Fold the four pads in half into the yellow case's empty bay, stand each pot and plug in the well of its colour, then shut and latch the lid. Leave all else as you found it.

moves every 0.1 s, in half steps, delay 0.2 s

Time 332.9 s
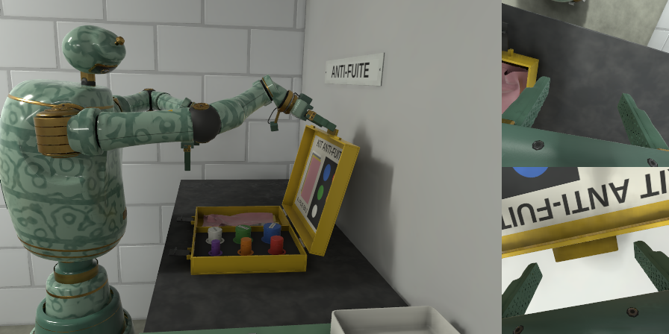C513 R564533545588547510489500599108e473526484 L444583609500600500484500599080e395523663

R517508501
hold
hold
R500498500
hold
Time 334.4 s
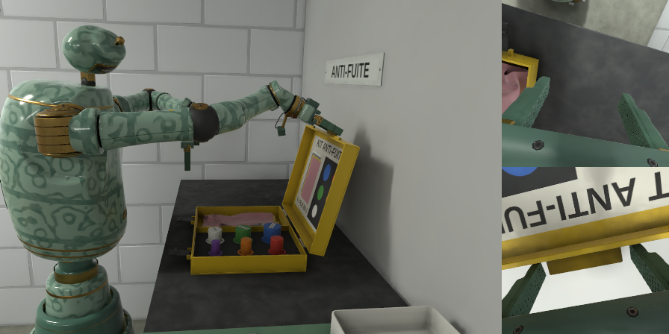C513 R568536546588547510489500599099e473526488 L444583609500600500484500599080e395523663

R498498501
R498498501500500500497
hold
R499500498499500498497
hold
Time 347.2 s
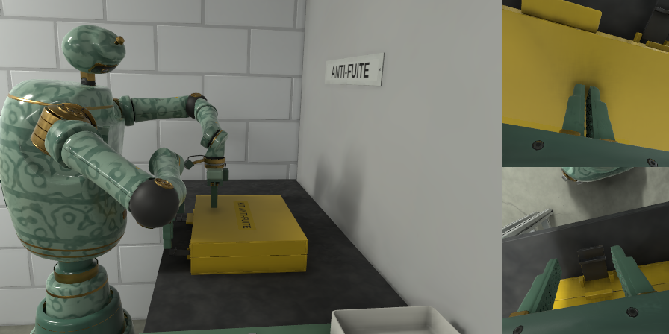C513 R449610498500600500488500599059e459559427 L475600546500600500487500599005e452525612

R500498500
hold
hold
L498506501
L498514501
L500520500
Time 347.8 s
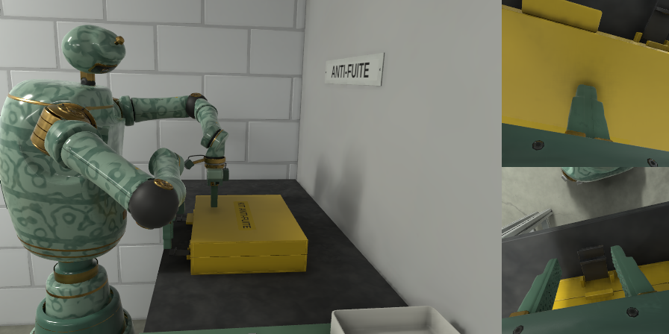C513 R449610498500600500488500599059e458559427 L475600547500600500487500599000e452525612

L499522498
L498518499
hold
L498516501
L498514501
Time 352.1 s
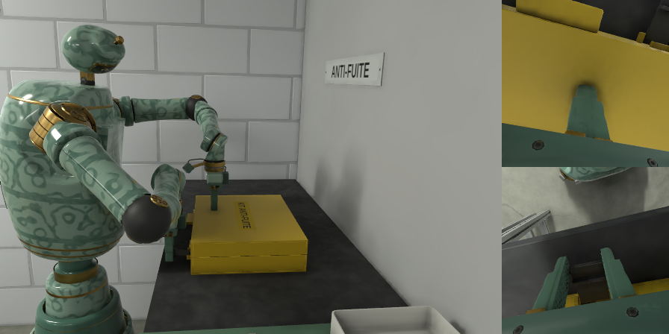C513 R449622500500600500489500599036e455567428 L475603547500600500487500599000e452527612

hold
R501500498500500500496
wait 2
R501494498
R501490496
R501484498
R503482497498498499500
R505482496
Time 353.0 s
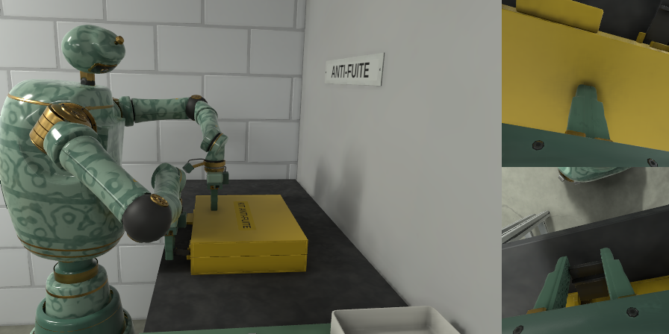C513 R449620500499600501490499599036e455566428 L475603547500600500487500599000e452527612

R508480498
R510480497
R512480498
R512482498
R514484498
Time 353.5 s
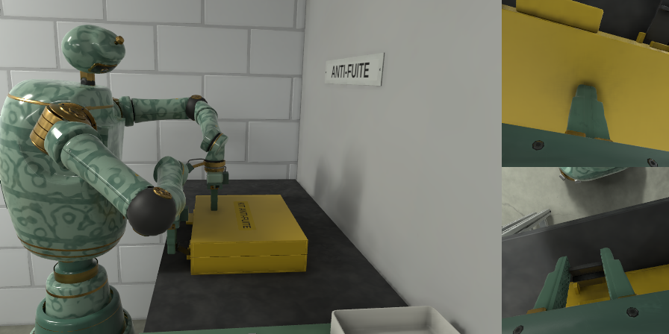C513 R451616500499600500490500599036e457563428 L475603547500600500487500599000e452527612

R516484499
R518484499
R518488499
R518490499
R518492499
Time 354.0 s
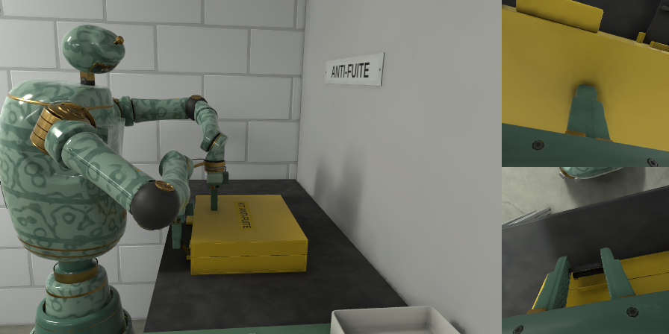C513 R455612501499600500490500599036e459560429 L475603547500600500487500599000e452527612

R516494499
hold
hold
hold
R506498498
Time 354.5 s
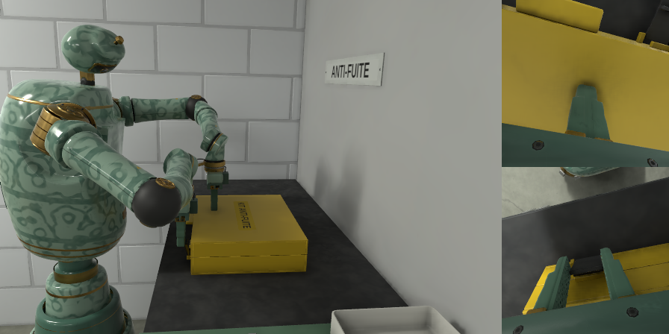C513 R457611501499600500489500599036e460559429 L475603547500600500487500599000e452527612

R508498498
R510498499
R512498498
R510498499
R510498499
R510498499
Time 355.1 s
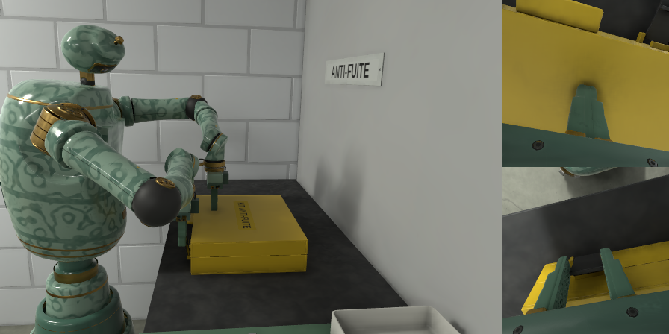C513 R458611501499600500489500599036e460558429 L475603547500600500487500599000e452527612

hold
R508500498
R508500498
R508500500
R512500498
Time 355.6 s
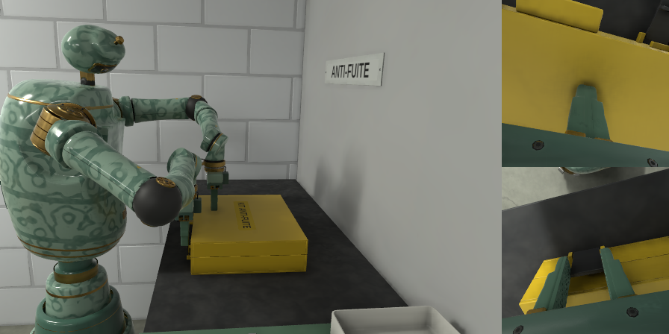C513 R460611501499600500488499599036e460558429 L475603547500600500487500599000e452527612

R514500498
R516500499
R518500499
R502500499499500498500
L498512499
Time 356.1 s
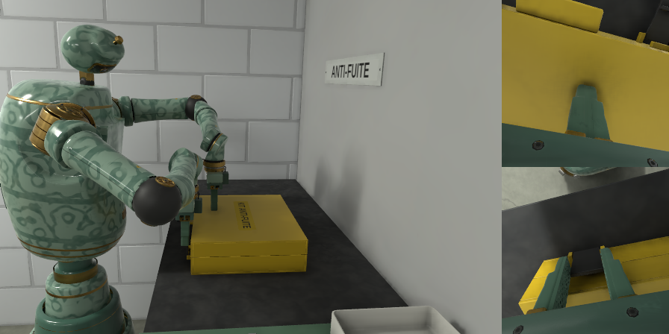C513 R460611501498600500489499599036e460558429 L475603547501600500487500599000e452527612

hold
hold
hold
hold
R504500499499502496516 L498506499
R504498499499502496518 L498500501500500500510
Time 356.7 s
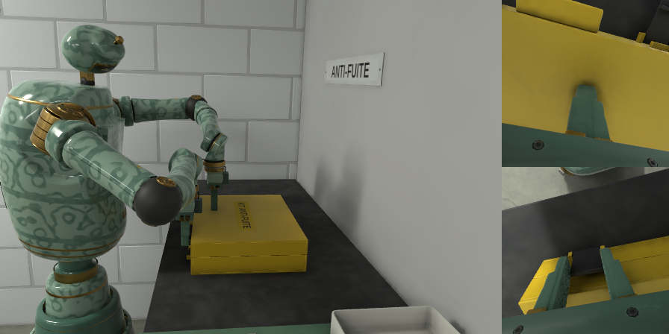C513 R460611501498600500489499599036e460558429 L475603547500600500487500599000e452527612

R499492498 L494486502
R498482499 L488476508500500500511
R498470501 L480478517
R499462502499500498497 L472488525500502500509
R501460504 L467494529
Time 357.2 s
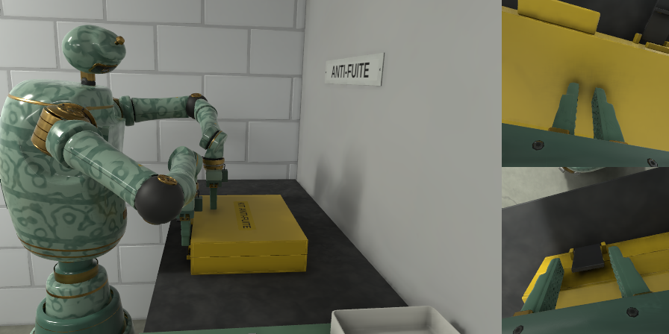C513 R461609501500600500489500599054e461556429 L474600547500600500487500599017e451525613

R503462503499500498496 L463494530501500502511
R506470506 L459496531501500502500
R512478513500500500496 L454498533501502502510
R523482526 L449498532
R531484539498498501496 L447500531500502500507
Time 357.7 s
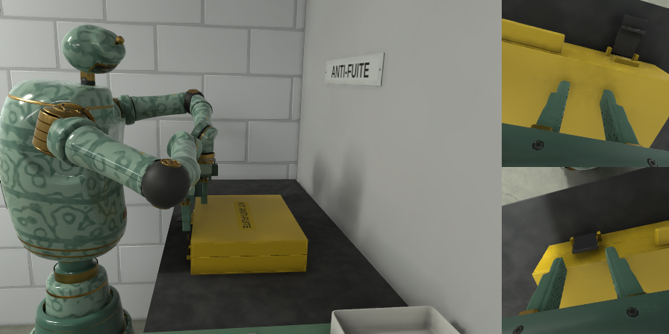C513 R461598502502600500489500599043e465548431 L463598556500600500488500599047e446521624

R537488547e524498549 L442508530
R538492549499498498496 L439516527501500502505
R535496546 L445522519
R533500538502500499496 L456526514
R529508533 L467530508
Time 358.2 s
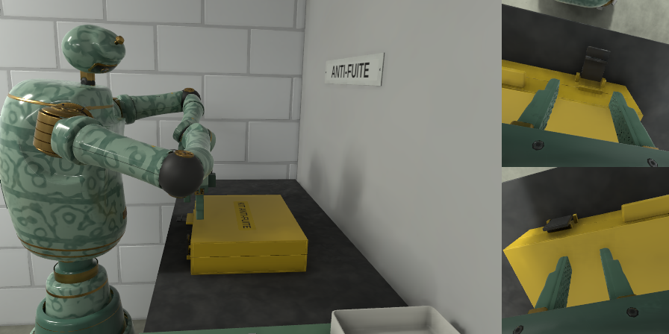C513 R470595513501600499488501599035e469547441 L450600563500600500489500599059e442521631

R523516528500500500496 L476536505
R520520525499500498500 L486540502
R517520522501500498496 L490540501
R510512514 L494524500
R503502503500500500496 L498508499
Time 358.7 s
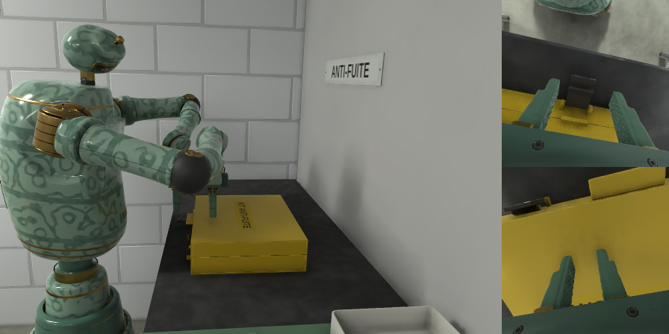C513 R478599522501600499488501599023e472550452 L441610565499600500489500599059e442529632

hold
R498500501500500500496
hold
R500500500502500499496
hold
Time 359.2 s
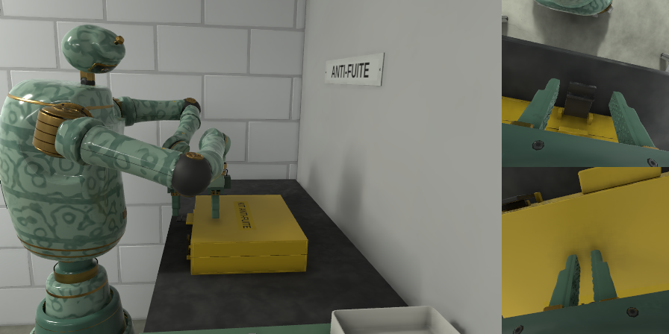C513 R479600523501600499488501599015e472550452 L441612565499600500489500599059e442530632

R498504499500500500497
R498508501
R500510500500500500497
R500506500
hold
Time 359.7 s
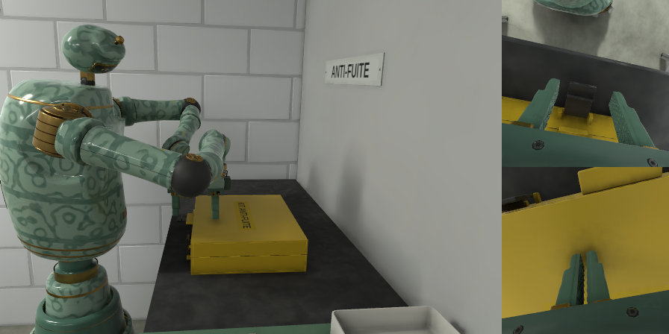C513 R479601523501600499488501599006e471551452 L441612565500600500489500599059e442530632

R498500501
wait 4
R498498499
hold
hold
hold
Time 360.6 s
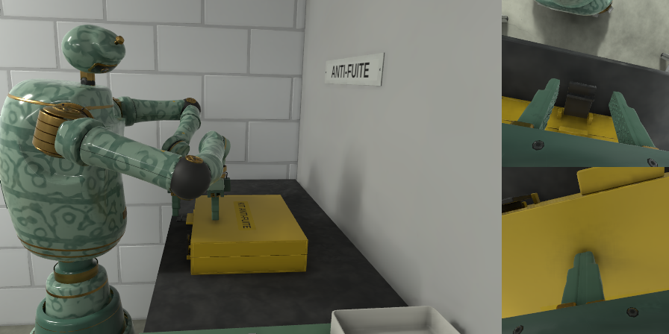C513 R478602523501600500488501599000e471552452 L441612565499600500489500599059e442530632

R500502500
R500506500
R498510501
R498512501
R498514501
hold
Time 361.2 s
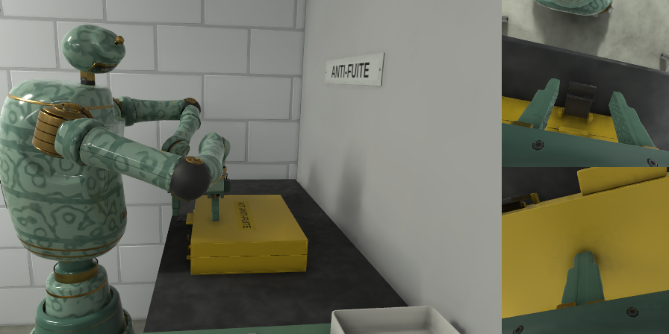C513 R478602523502600500488500599000e471552452 L441612565500600500489500599059e442530632

hold
R498512499
hold
L500498500
hold
R498510501
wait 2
L502512499
L504524501500500500496e499526502
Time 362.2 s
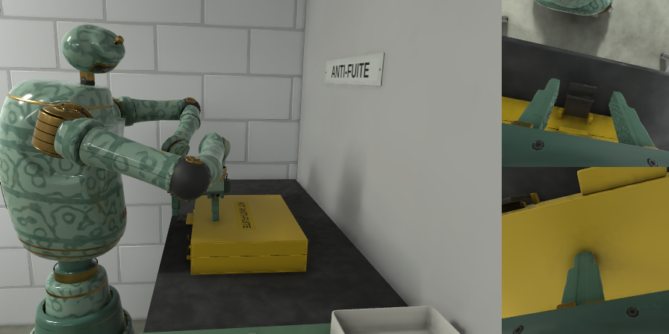C513 R478602523501600500488500599000e471552452 L441612565500600500489500599059e442530632

R498512501 L504528501
L504526499499500498497
L502528499
L502526499
L502516501
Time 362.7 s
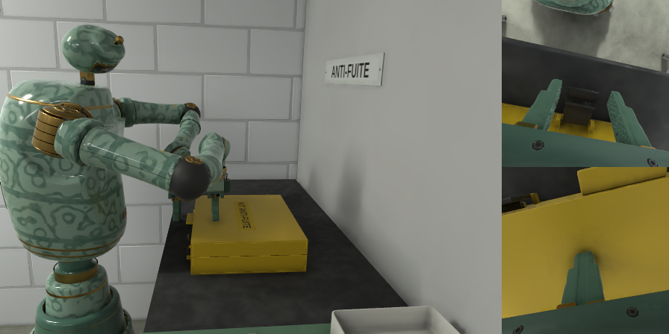C513 R478602523501600500488501599000e471552452 L442618565500600500489500599054e442536632

L502504501
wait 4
L502500499
hold
L502498499
hold
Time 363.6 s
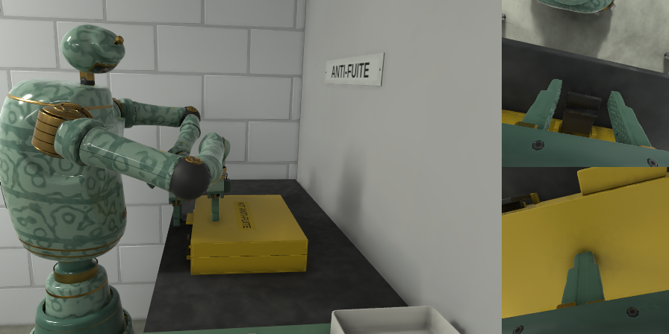C513 R478602523501600500488501599000e471552452 L442621565500600500489500599054e442538631

hold
L501500502500500500496
hold
L500500500500500500496
hold
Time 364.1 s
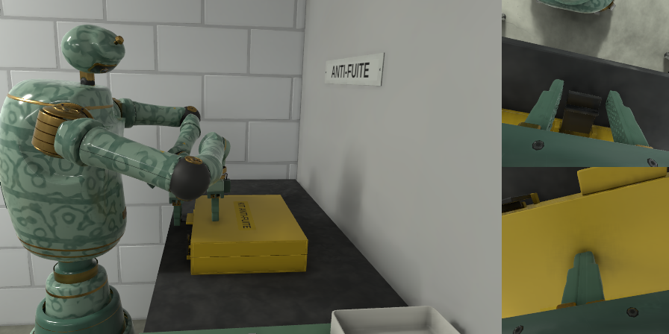C513 R478602523501600500488501599000e471552452 L442621565500600500489500599051e442538632

L500500500500500500496
hold
L500500500500500500496
hold
L500500500500500500496
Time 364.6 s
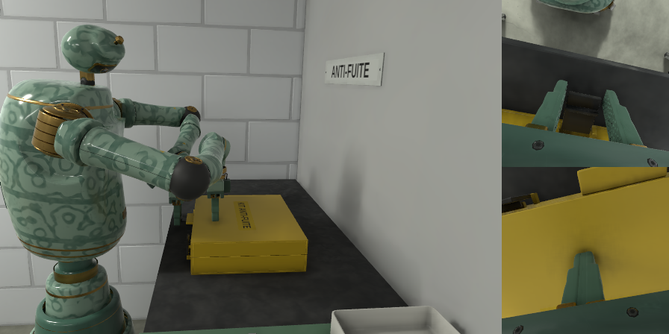C513 R478602523501600500488501599000e471552452 L442621565500600500489500599039e442538631

hold
L501500502501498502496
hold
L501500502500500500500
hold
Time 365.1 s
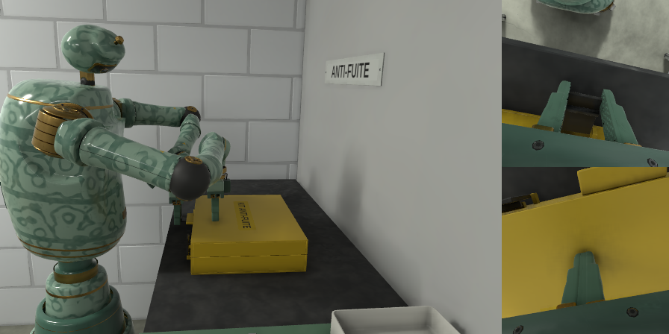C513 R478602523501600500488501599000e471552452 L442621565500600500489500599036e442538631

hold
L501498502
L499494504
L501488504
L503482503
L506480505
L507480504
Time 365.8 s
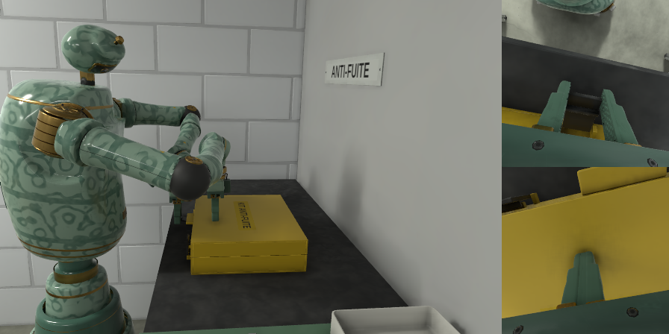C513 R478602523501600500488500599000e471552452 L443619565499600500489500599036e442537632

L510480505
L512480505
L512482505
L514482506
L516484505
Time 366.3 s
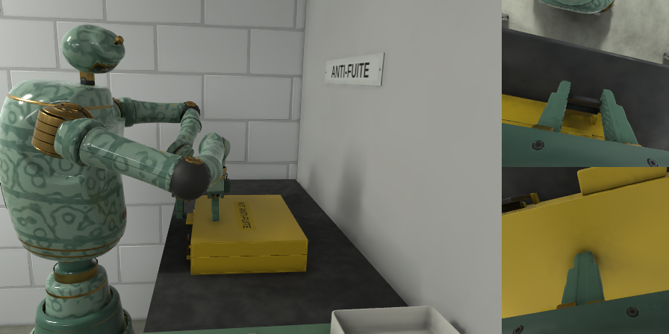C513 R478602523501600500488500599000e471552452 L445615565499600499489500599036e441533632

L519486507
L519486507
L519488507
L516492505
L514494506501500498500
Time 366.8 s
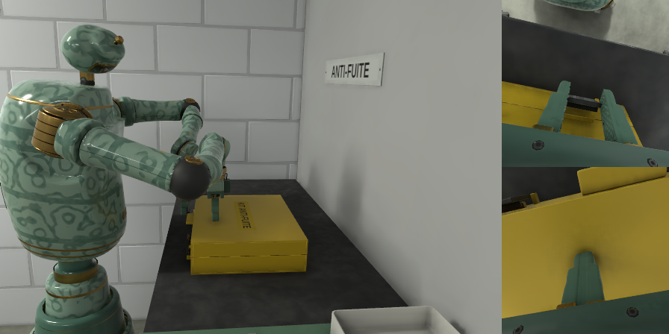C513 R478602523501600500488500599000e471552452 L448612565499600500489500599036e441531633

L512494507
hold
hold
hold
L506496506
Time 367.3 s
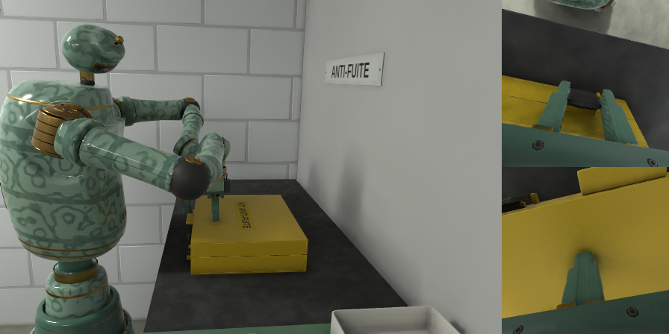C513 R478602523502600500488500599000e471552452 L450611565499600500489500599036e441530633

L508496506
L510496505
L510496505
L510496505
L510496505
L510496505
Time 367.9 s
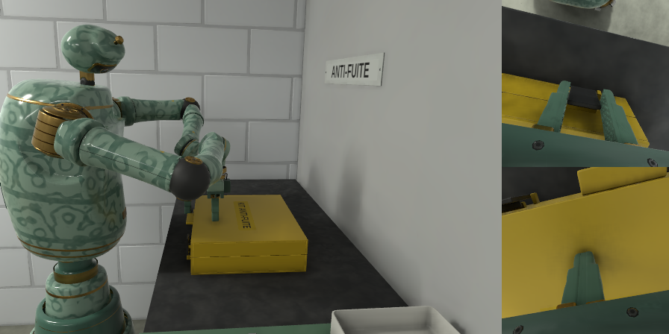C513 R478602523502600500488500599000e471552452 L451611566499600500489500599036e441530633

L510496505
L510496505
L508498506
L508498506
L511498507
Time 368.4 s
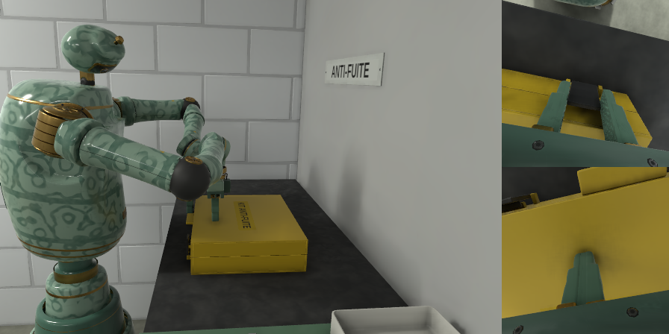C513 R478602523501600500488500599000e471552452 L453611566499600500489500599036e441530633

L512498507
L517498507
L519498507
L502500501499500498500
L501500504501498498500
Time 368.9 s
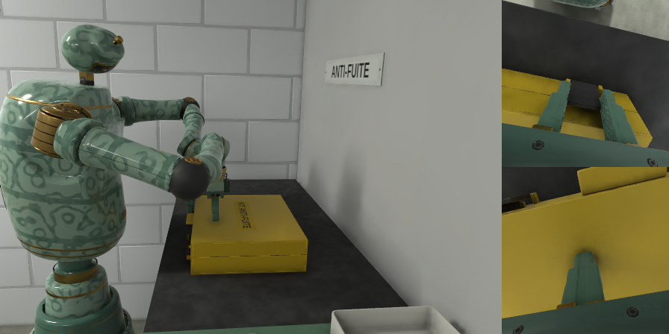C513 R478602523502600500488500599000e471552452 L453611566498600500489500599036e441530633

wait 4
L501500502500500500500
hold
hold
hold
L500500500
hold
hold
hold
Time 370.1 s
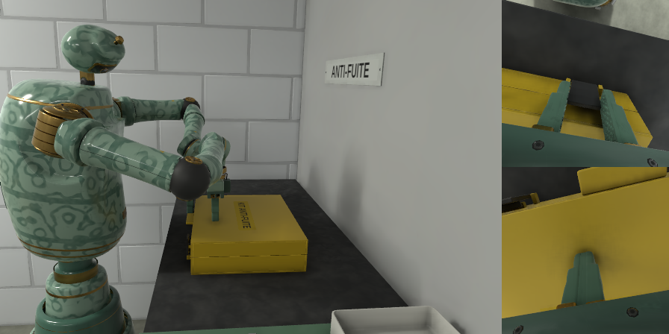C513 R478602523501600500488501599000e471552452 L453611566499600500489500599036e441530632

R498506501 L500500500500500500518
R498500499500500500510 L501498502500500500520
R497486497 L499490502
R494474495500500500516 L497482503501498498506
R490468488 L496474501
R485468477500500500519 L496470501499500498507
R481468472 L494466502
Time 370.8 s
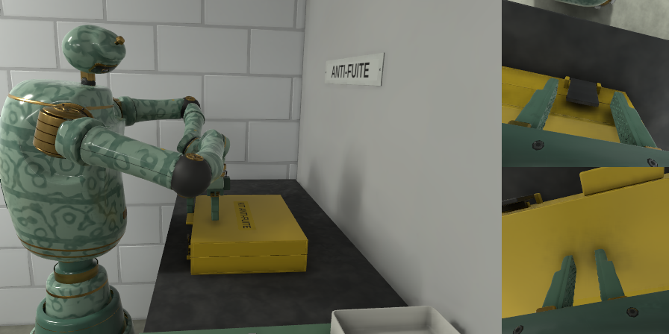C513 R478600523501600500488501599026e472550451 L453609566500600500489500599062e441528633

R480468469501498502520 L492462502502500499509
R476468463 L493458504
R475466460499500502513 L494456506500498500510
R472468456e488478460 L494454508
R469470455499500502513 L493454511500500500509
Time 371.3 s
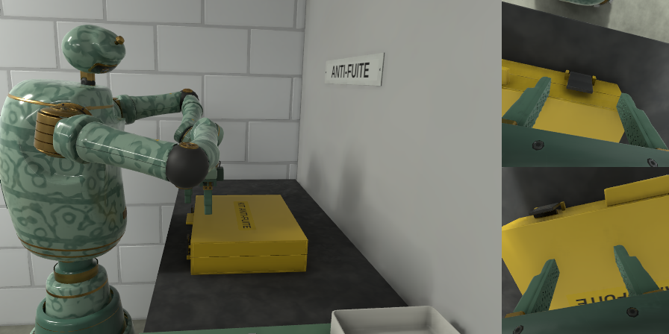C513 R472590514501600500487500599078e470541441 L451598567501600501489500599088e438519635

R469472453 L491456513
R468474451500500500510 L492456515500498500507
R469478455 L492460515
R471482459498500501509 L492464515500500500506
R474486462 L495468516501500502500
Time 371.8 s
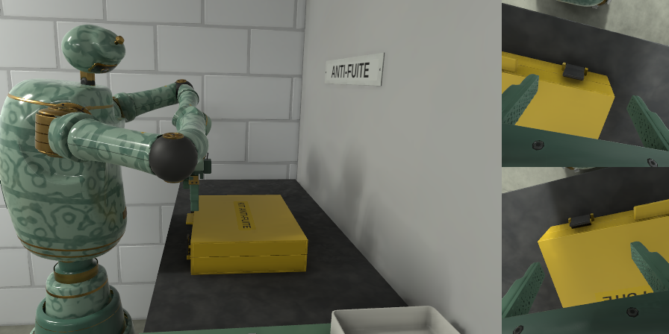C513 R465583502501600500487500599101e466536431 L450587570501600500488500599104e434512638

R477490467 L496472514
R485494479 L497484509
hold
hold
hold
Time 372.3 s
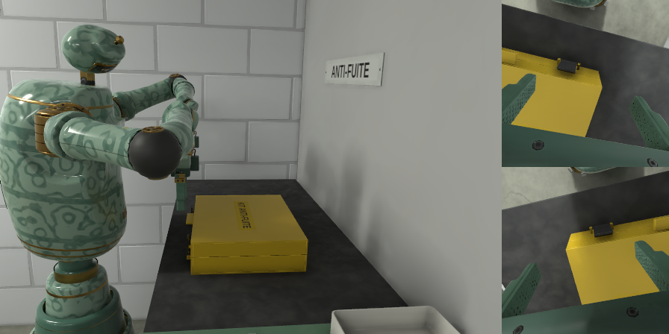C513 R459580493501600499487501599110e461533422 L448579574501600500487500599110e428508642

R500500500
hold
L498498499
hold
hold
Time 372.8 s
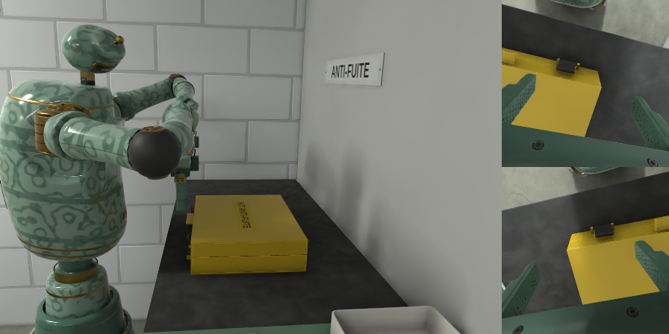C513 R459580493500600499487501599110e461533422 L448579574501600500487500599110e428508642

hold
hold
hold
hold
hold
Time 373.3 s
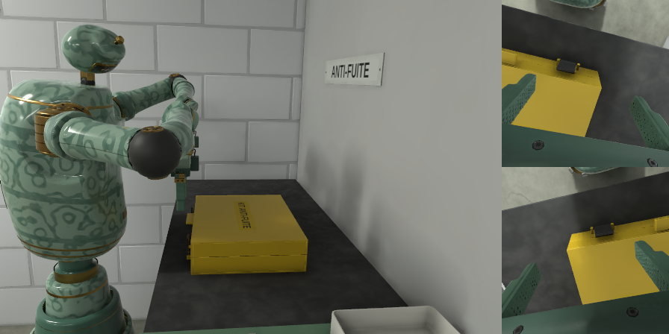C513 R459580493500600499487501599110e461533422 L448579574501600500487500599110e428507642

done
